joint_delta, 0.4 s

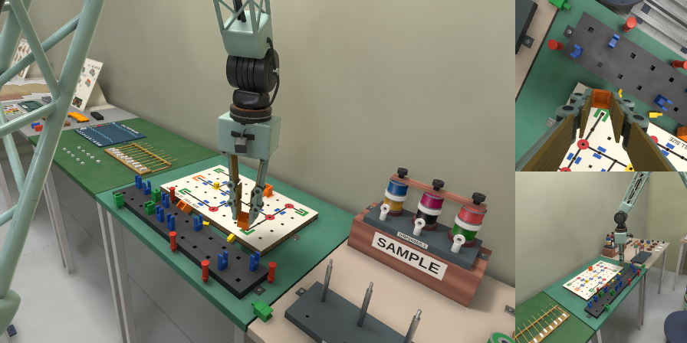R joints -20 26 124 0 29 -3, 597 202 102, 1 0 -100, -38 93 0, 29. Torso joints 58. Base. Camera 103 -249 530, 69 58 -43, 67 -74 7

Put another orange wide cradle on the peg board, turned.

R442528413499565405490 B500500500
